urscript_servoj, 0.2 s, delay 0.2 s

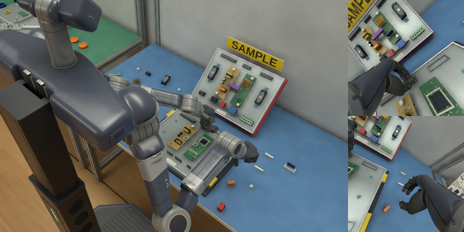R joints 105 42 -93 108 36 -65 12, 417 -403 952, 0 0 -100, 98 -21 0, 25, tips 15 27 124, 24 67 125, 6 67 125, -10 40 66, -21 39 59. L joints -25 48 -51 43 2 -61 65, 549 -146 858, 0 0 -100, -100 6 0, 7, tips 16 -34 124, 24 -57 125, 7 -56 125, -10 -43 56, -22 -42 51. Torso joints 689. Base. Camera -307 -677 1978, 52 44 -73, 65 -76 1
servoj([1.8339, 0.7360, -1.6173, 1.8786, 0.6234, -1.1279, 0.2109]) # right
rq_move(188) # right
set_thumb([0.015, 0.027, 0.124]) # right
set_index([0.024, 0.067, 0.125]) # right
set_middle([0.006, 0.067, 0.125]) # right
set_ring([-0.010, 0.040, 0.066]) # right
set_little([-0.021, 0.039, 0.059]) # right
servoj([-0.4282, 0.8413, -0.8878, 0.7532, 0.0406, -1.0644, 1.1335]) # left
rq_move(235) # left
set_thumb([0.016, -0.034, 0.124]) # left
set_index([0.024, -0.057, 0.125]) # left
set_middle([0.007, -0.056, 0.125]) # left
set_ring([-0.010, -0.043, 0.056]) # left
set_little([-0.022, -0.042, 0.051]) # left
set_torso([0.689])
set_base([0.000, 0.000, 0.0000])

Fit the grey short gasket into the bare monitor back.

set_thumb([0.016, 0.027, 0.125]) # right
set_little([-0.022, 0.039, 0.059]) # right
servoj([-0.4261, 0.8362, -0.8896, 0.7483, 0.0373, -1.0444, 1.1318]) # left
rq_move(255) # left
set_thumb([0.017, -0.044, 0.121]) # left
set_index([0.023, -0.053, 0.123]) # left
set_middle([0.006, -0.051, 0.123]) # left
set_ring([-0.011, -0.043, 0.055]) # left
set_base([0.000, 0.000, 0.0001])
